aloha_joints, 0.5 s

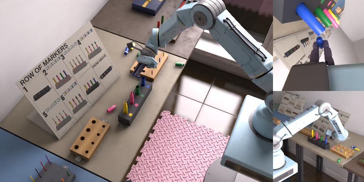R joints 16 60 1 88 47 86 45, 647 19 112, 16 90 -40, -76 37 53, 12. Torso joints 519. Base. Camera 219 863 1207, 27 -55 -79, -89 -45 0
[0.283, 1.045, 0.018, 1.531, 0.819, 1.505, 0.778, 0.17, 0.519, 0.000, 0.000, 0.000]

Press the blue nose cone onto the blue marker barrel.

[0.592, 1.101, 0.355, 1.838, 1.167, 1.532, -0.149, 0.00, 0.519, 0.000, 0.000, 0.000]
